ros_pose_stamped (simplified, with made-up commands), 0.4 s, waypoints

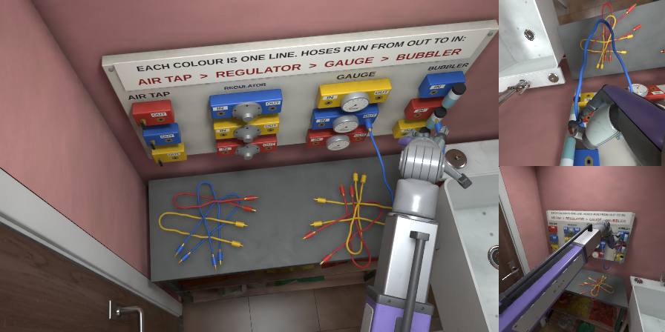R 672 -396 401, 57 -81 -16, 7 24 -97, 0, tips 16 35 121, 17 59 122, 7 33 70, -8 29 64, -17 31 56. Base. Camera 327 128 1277, 38 -9 -92, -24 -97 0
pose: {position: {x: 0.6719, y: -0.3962, z: 0.4008}, orientation: {x: -0.159, y: 0.745, z: -0.596, w: 0.253}}
gripper: {position: 0.0000}
thumb: {thumb_x: 0.0156, thumb_y: 0.0355, thumb_z: 0.1214}
index: {index_x: 0.0166, index_y: 0.0591, index_z: 0.1217}
middle: {middle_x: 0.0068, middle_y: 0.0328, middle_z: 0.0701}
ring: {ring_x: -0.0077, ring_y: 0.0289, ring_z: 0.0641}
little: {little_x: -0.0166, little_y: 0.0306, little_z: 0.0559}
base: {forward: 0.0000, left: 0.0000, turn_left: 0.000}

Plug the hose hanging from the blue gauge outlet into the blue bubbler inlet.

pose: {position: {x: 0.7085, y: -0.4044, z: 0.4397}, orientation: {x: -0.225, y: 0.711, z: -0.603, w: 0.284}}
thumb: {thumb_x: 0.0199, thumb_y: 0.0626, thumb_z: 0.1087}
index: {index_x: 0.0217, index_y: 0.0307, index_z: 0.1100}
middle: {middle_x: 0.0068, middle_y: 0.0324, middle_z: 0.0708}
ring: {ring_x: -0.0081, ring_y: 0.0288, ring_z: 0.0629}
little: {little_x: -0.0158, little_y: 0.0307, little_z: 0.0575}
